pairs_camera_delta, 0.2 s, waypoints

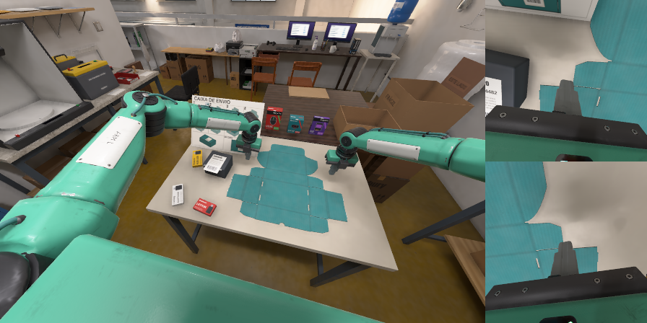R 419 48 759, 2 65 76, 98 12 -13, 0. L 27 -23 821, -2 65 76, 95 24 -18, 0. Base. Camera 680, 0 -69 -73

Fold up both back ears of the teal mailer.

R: position x=+5 y=+45 z=+27 rotation rx=-3.2 ry=+1.3 rz=+3.8 grip=+1 | L: position x=+1 y=+46 z=+27 rotation rx=-3.1 ry=-2.0 rz=-3.6 | base forward=+0 left=+0 turn_left=+0.1
